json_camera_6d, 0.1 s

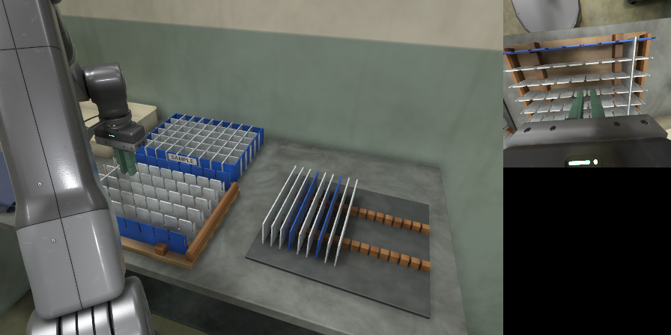R -305 4 841, 0 83 56, -94 -20 28, 12. Base. Camera 630, 0 -83 -56
{"arm": {"position": [-0.305, 0.004, 0.841], "rotation": [-0.345, 0.529, -0.775, -0.939, -0.198, 0.283], "gripper": 0.012}, "base": [0.000, 0.000, 0.000]}

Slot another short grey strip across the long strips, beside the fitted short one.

{"arm": {"position": [-0.253, 0.006, 0.839], "rotation": [-0.350, 0.529, -0.773, -0.937, -0.198, 0.288], "gripper": 0.012}, "base": [0.000, 0.000, 0.000]}
